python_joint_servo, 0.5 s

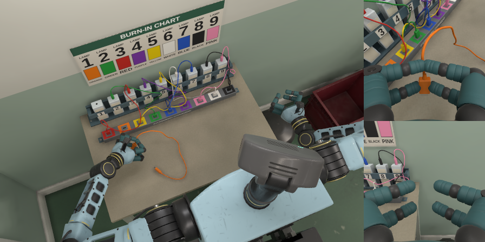R joints 16 91 -80 125 109 65 51, 419 -362 978, 100 0 -9, 0 -100 0, 22, tips 19 -19 109, 19 20 109, -19 19 109, -19 -19 109. L joints 0 73 -31 112 107 -22 28, 458 227 919, 51 -64 -57, -82 -57 -10, 0, tips 19 4 107, 19 -5 108, -19 -13 107, -19 14 108. Torso joints 771. Base. Camera -37 220 2125, 39 -14 -91, -37 -93 -1
right.servo_j([0.283, 1.582, -1.402, 2.184, 1.899, 1.138, 0.891])
right.gripper.move(0.022)
right.move_thumb(0.019, -0.019, 0.109)
right.move_index(0.019, 0.020, 0.109)
right.move_middle(-0.019, 0.019, 0.109)
right.move_ring(-0.019, -0.019, 0.109)
left.servo_j([-0.006, 1.282, -0.541, 1.954, 1.873, -0.384, 0.485])
left.gripper.move(0.000)
left.move_thumb(0.019, 0.004, 0.107)
left.move_index(0.019, -0.005, 0.108)
left.move_middle(-0.019, -0.013, 0.107)
left.move_ring(-0.019, 0.014, 0.108)
torso.move(0.771)
base.move(0.000, 0.000, 0.000)

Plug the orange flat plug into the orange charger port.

right.servo_j([0.282, 1.578, -1.403, 2.179, 1.897, 1.139, 0.893])
left.servo_j([-0.072, 0.737, -0.494, 1.755, 1.801, 0.305, 0.395])
left.move_thumb(0.019, -0.008, 0.096)
left.move_index(0.019, 0.014, 0.087)
left.move_middle(-0.019, 0.007, 0.089)
left.move_ring(-0.019, -0.006, 0.089)
torso.move(0.772)
